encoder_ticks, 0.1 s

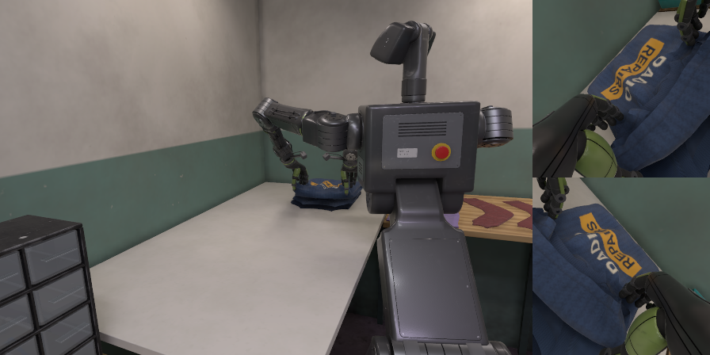R joints 72 -7 -86 71 31 -83 81, 538 133 84, 6 -1 -100, 100 -2 6, 75, tips 15 2 124, 21 92 125, 4 92 125, -13 92 122, -27 90 109. L joints 110 46 -148 73 -18 21 123, 600 339 87, 6 -3 -100, -85 53 -6, 75, tips 14 -2 124, 21 -92 126, 4 -92 125, -12 -92 122, -28 -93 108. Torso joints 400. Base. Camera -1008 291 461, 97 13 -20, 12 -99 -4
2863,1969,1071,2856,2397,1104,2972,75,15,2,124,21,92,125,4,92,125,-13,92,122,-27,90,109,3294,2567,362,2882,1848,2285,3452,75,14,-2,124,21,-92,126,4,-92,125,-12,-92,122,-28,-93,108,400,0,0,2048

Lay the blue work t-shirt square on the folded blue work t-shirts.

2871,1967,1084,2832,2442,1116,2935,75,15,1,125,21,92,125,4,92,125,-13,92,122,-27,93,107,3293,2545,361,2852,1809,2328,3495,75,14,-2,124,21,-92,126,4,-92,125,-12,-92,122,-28,-94,107,401,0,0,2048
